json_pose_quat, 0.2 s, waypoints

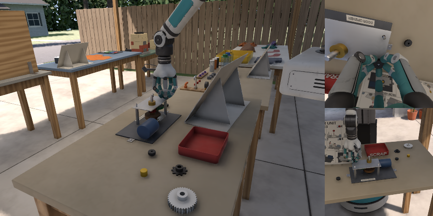R 685 21 108, 0 0 -100, -50 -87 0, 21, tips 0 -20 146, 18 -5 146, 10 14 146, -10 15 146, -18 -7 146. Camera 44 775 438, 61 -70 -37, -76 -65 -3
{"arm": {"position": [0.685, 0.021, 0.108], "rotation": [0.001, 0.966, -0.258, -0.001], "gripper": 0.021, "thumb": [0.000, -0.020, 0.146], "index": [0.018, -0.005, 0.146], "middle": [0.010, 0.014, 0.146], "ring": [-0.010, 0.015, 0.146], "little": [-0.018, -0.007, 0.146]}}

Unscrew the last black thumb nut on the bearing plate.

{"arm": {"position": [0.685, 0.021, 0.109], "rotation": [0.001, 1.000, -0.030, -0.001], "gripper": 0.006, "thumb": [0.000, -0.009, 0.140], "index": [0.001, -0.002, 0.137], "middle": [0.000, 0.000, 0.137], "ring": [0.000, 0.000, 0.136], "little": [-0.001, 0.001, 0.137]}}
